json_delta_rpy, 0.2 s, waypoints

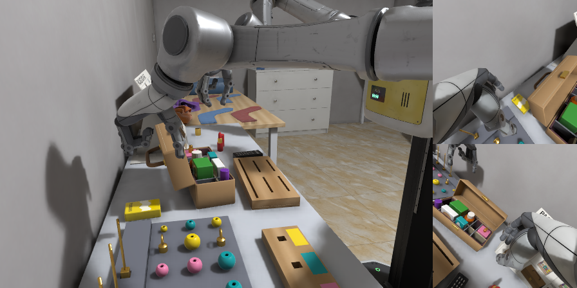R 571 -172 193, 4 -2 -100, 98 22 3, 30, tips 15 27 134, 25 74 135, 7 74 135, -11 43 71. L 740 179 171, -10 -31 -95, -96 28 2, 57, tips 10 -1 134, 16 -102 135, 7 -47 80, -11 -43 71. Base. Camera 698 730 354, -13 -94 -31, -99 15 -3

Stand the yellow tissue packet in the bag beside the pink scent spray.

{"right": {"position": {"x": -20.9, "y": -46.0, "z": 7.0}, "rotation": {"roll": 0.1, "pitch": 1.0, "yaw": 12.5}, "thumb": {"thumb_x": -0.3, "thumb_y": 0.2, "thumb_z": 0.0}, "ring": {"ring_x": 0.0, "ring_y": 0.2, "ring_z": -0.3}}, "left": {"position": {"x": 37.0, "y": -29.4, "z": -26.7}, "rotation": {"roll": -1.8, "pitch": 3.1, "yaw": 8.0}, "thumb": {"thumb_x": -0.5, "thumb_y": 0.0, "thumb_z": 0.0}, "index": {"index_x": 0.0, "index_y": -0.1, "index_z": 0.0}, "middle": {"middle_x": 0.1, "middle_y": 0.0, "middle_z": -0.2}, "ring": {"ring_x": 0.0, "ring_y": -0.2, "ring_z": 0.0}}}
